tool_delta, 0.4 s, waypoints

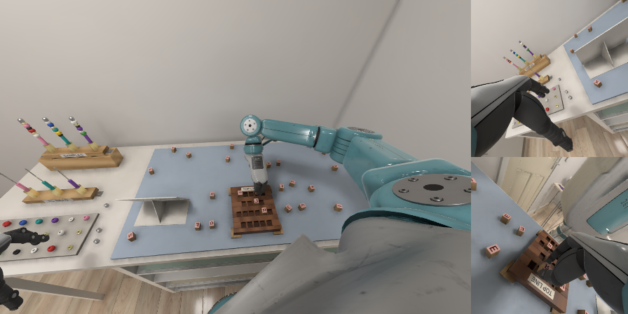R 80 487 328, 1 100 -2, 8 -2 -100, 4, tips 15 33 124, 15 61 125, 7 45 63. L -421 390 73, 0 100 0, 40 0 -92, 96, tips 15 12 123, 21 -106 124, 4 -106 125. Base. Head -35 45. Camera 551, 0 71 71, 100 0 0

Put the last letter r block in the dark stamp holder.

R500500513500500500496t501514495i502485495m500500500 L500500500 E501500
